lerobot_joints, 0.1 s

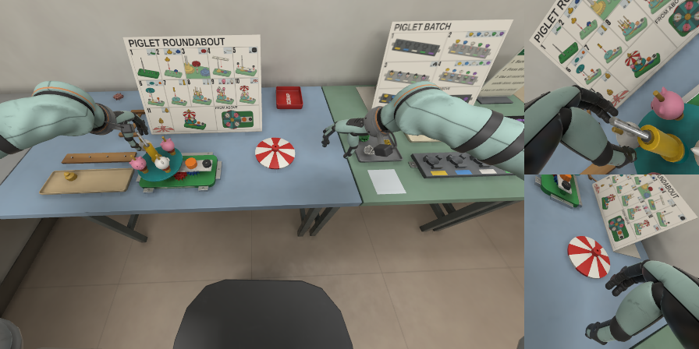R joints 61 73 -48 114 96 -65 27, 514 -196 121, 0 0 -100, 70 71 0, 51, tips 13 8 105, 20 71 105, 5 71 106. L joints 57 88 -49 114 79 -72 79, 535 353 128, 0 1 -100, -99 -13 0, 46, tips 13 -10 105, 20 -68 105, 5 -68 105. Torso joints 191. Base. Head 1 46. Camera 171 2 516, 54 1 -84, 2 -100 0
{"right_j1.pos": 61.1, "right_j2.pos": 72.7, "right_j3.pos": -47.7, "right_j4.pos": 113.8, "right_j5.pos": 96.3, "right_j6.pos": -65.2, "right_j7.pos": 26.7, "right_grip.pos": 63, "right_thumb_x.pos": 12.9, "right_thumb_y.pos": 7.9, "right_thumb_z.pos": 104.6, "right_index_x.pos": 20.3, "right_index_y.pos": 70.7, "right_index_z.pos": 105.3, "right_middle_x.pos": 5.4, "right_middle_y.pos": 71.2, "right_middle_z.pos": 105.7, "left_j1.pos": 57.3, "left_j2.pos": 87.8, "left_j3.pos": -49.3, "left_j4.pos": 114.3, "left_j5.pos": 78.6, "left_j6.pos": -71.8, "left_j7.pos": 78.6, "left_grip.pos": 57, "left_thumb_x.pos": 12.6, "left_thumb_y.pos": -9.9, "left_thumb_z.pos": 104.8, "left_index_x.pos": 19.9, "left_index_y.pos": -68.3, "left_index_z.pos": 105.2, "left_middle_x.pos": 5.5, "left_middle_y.pos": -68.1, "left_middle_z.pos": 105.5, "t1.pos": 190.8, "forward.pos": 0.0, "left.pos": 0.0, "turn_left.pos": 0.0, "pan.pos": 1.0, "tilt.pos": 46.0}

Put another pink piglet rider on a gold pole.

{"right_j1.pos": 61.1, "right_j2.pos": 72.7, "right_j3.pos": -47.7, "right_j4.pos": 113.9, "right_j5.pos": 96.3, "right_j6.pos": -65.2, "right_j7.pos": 26.7, "right_grip.pos": 63, "right_thumb_x.pos": 12.3, "right_thumb_y.pos": 7.6, "right_thumb_z.pos": 104.6, "right_index_x.pos": 20.3, "right_index_y.pos": 70.3, "right_index_z.pos": 105.3, "right_middle_x.pos": 5.3, "right_middle_y.pos": 71.4, "right_middle_z.pos": 105.7, "left_j1.pos": 55.4, "left_j2.pos": 86.6, "left_j3.pos": -49.9, "left_j4.pos": 113.9, "left_j5.pos": 75.3, "left_j6.pos": -70.1, "left_j7.pos": 79.2, "left_grip.pos": 57, "left_thumb_x.pos": 12.8, "left_thumb_y.pos": -9.3, "left_thumb_z.pos": 104.8, "left_index_x.pos": 19.9, "left_index_y.pos": -68.0, "left_index_z.pos": 105.2, "left_middle_x.pos": 5.5, "left_middle_y.pos": -68.2, "left_middle_z.pos": 105.4, "t1.pos": 190.8, "forward.pos": 0.0, "left.pos": 0.0, "turn_left.pos": 0.0, "pan.pos": 1.0, "tilt.pos": 46.0}
